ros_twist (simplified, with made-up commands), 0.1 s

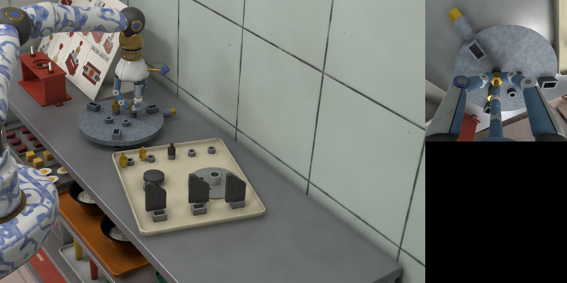R 603 186 73, 0 1 -100, -98 -19 0, 13, tips 0 -14 146, 12 9 147, -14 7 147. Base. Camera -469 -1195 1040, 60 60 -53, 72 -69 4

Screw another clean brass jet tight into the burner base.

twist: {linear: {x: 0.004, y: -0.001, z: 0.003}, angular: {x: 0.00, y: 0.01, z: -0.34}}
gripper: {position: 0.014}
thumb: {thumb_x: 0.000, thumb_y: -0.010, thumb_z: 0.010}
index: {index_x: 0.000, index_y: 0.000, index_z: 0.000}
middle: {middle_x: -0.014, middle_y: 0.016, middle_z: 0.003}
cmd_vel: {linear: {x: 0.000, y: 0.000}, angular: {z: 0.00}}
